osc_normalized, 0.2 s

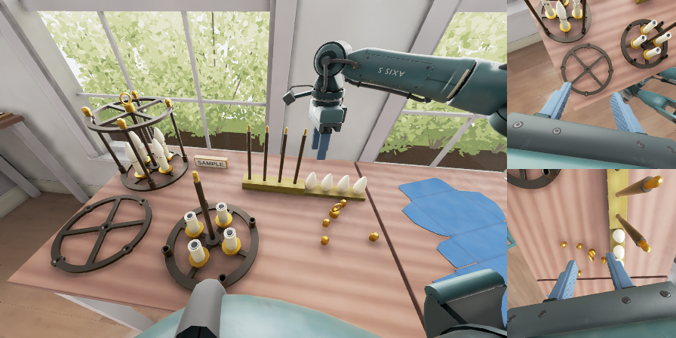R 476 -271 227, -13 -3 -99, 96 -25 -12, 46. L 453 433 355, 24 -35 -91, -82 -57 0, 64. Base. Camera 112 -18 514, 74 -16 -66, -21 -98 0

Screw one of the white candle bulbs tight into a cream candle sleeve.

[0.165, -0.147, -0.176, 0.041, -0.004, -0.206, 0.16, 0.000, 0.000, 0.000, 0.000, 0.000, 0.000, -0.16, 0.000, 0.000, 0.000]
